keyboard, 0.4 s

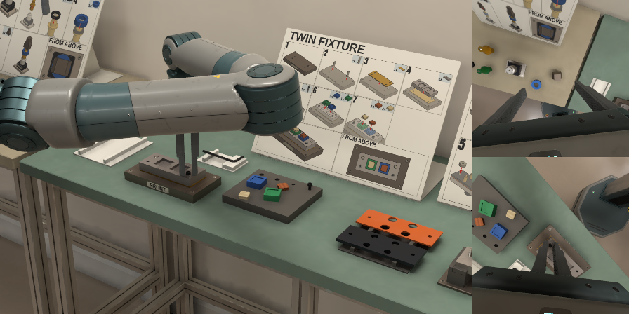R -104 762 1469, 0 100 -1, -100 0 -5, 14. L -536 534 1892, 0 100 0, 98 0 -17, 128. Camera 817, 0 45 89, 100 1 0

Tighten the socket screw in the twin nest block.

R> e24 x14
